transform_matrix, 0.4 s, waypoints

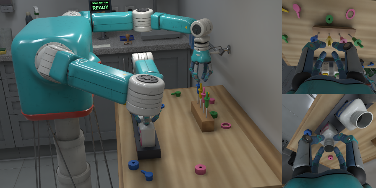R 310 -181 149, 1 0 -100, 100 -3 1, 37, tips 0 -24 123, 24 0 123, 0 26 122, -25 0 122. L 571 63 199, 0 -1 -100, 74 -67 0, 26, tips 0 20 123, 20 0 123, 0 -19 123, -19 0 123. Base. Camera 209 -1342 730, 7 92 -38, 99 -9 -5
right matrix: 0.034 0.999 0.013 0.310 0.999 -0.034 0.002 -0.181 0.003 0.012 -1.000 0.149; gripper: 0.037; thumb: 0.000 -0.024 0.123; index: 0.024 0.000 0.123; middle: 0.000 0.026 0.122; ring: -0.025 0.000 0.122
left matrix: 0.668 0.744 0.000 0.571 0.744 -0.668 -0.006 0.063 -0.005 0.004 -1.000 0.199; gripper: 0.026; thumb: 0.000 0.020 0.123; index: 0.020 0.000 0.123; middle: 0.000 -0.019 0.123; ring: -0.019 0.000 0.123
base: 0.000 0.000 0.000

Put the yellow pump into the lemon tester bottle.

right matrix: 0.034 0.999 0.013 0.310 0.999 -0.034 0.002 -0.181 0.003 0.013 -1.000 0.150; gripper: 0.040; thumb: 0.000 -0.027 0.123; index: 0.027 0.000 0.123; middle: 0.000 0.026 0.123; ring: -0.027 0.000 0.122
left matrix: 0.668 0.744 0.000 0.572 0.744 -0.668 -0.006 0.061 -0.005 0.004 -1.000 0.176; gripper: 0.027; index: 0.019 0.000 0.123; middle: 0.000 -0.020 0.123; ring: -0.019 0.000 0.124
